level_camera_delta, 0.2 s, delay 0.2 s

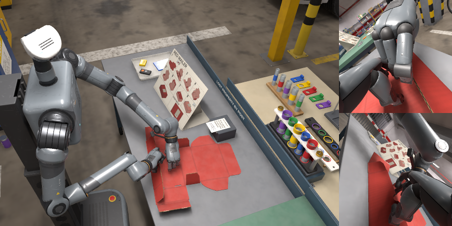R -59 1295 924, 34 90 27, 34 -39 85, 27, tips 14 17 107, 27 78 109, 6 44 75, -13 41 66. L -1 1335 934, -5 100 0, -25 -1 97, 26, tips 15 -13 123, 25 -68 123, 6 -44 72, -13 -40 64. Base. Camera 1353, 0 71 70, 100 0 0

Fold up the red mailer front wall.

R504503500500500500503t502497501i499499500m500500500r500500500 L498515499498500501515t503507501i502482502m500500503r500500503 B500500500
